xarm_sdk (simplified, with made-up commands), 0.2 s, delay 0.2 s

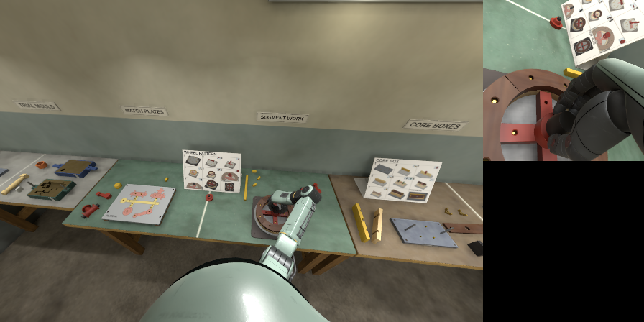R 534 -281 99, 0 0 -100, 69 73 0, 28, tips 19 32 149, 31 79 150, 8 79 149, -14 49 71. Base. Head -9 45. Camera 110 -13 955, 70 -11 -71, -15 -99 0
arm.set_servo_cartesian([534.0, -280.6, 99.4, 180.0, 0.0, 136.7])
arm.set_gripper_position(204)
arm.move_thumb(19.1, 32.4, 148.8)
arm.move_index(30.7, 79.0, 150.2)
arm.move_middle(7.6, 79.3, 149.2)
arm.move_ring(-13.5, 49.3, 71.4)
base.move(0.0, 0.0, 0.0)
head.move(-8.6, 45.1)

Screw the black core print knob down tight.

arm.set_servo_cartesian([534.9, -280.1, 99.2, 180.2, 0.2, 99.2])
arm.set_gripper_position(93)
arm.move_thumb(20.9, 48.0, 144.8)
arm.move_index(29.7, 69.9, 148.1)
arm.move_middle(7.4, 74.7, 147.3)
arm.move_ring(-13.5, 50.7, 67.5)
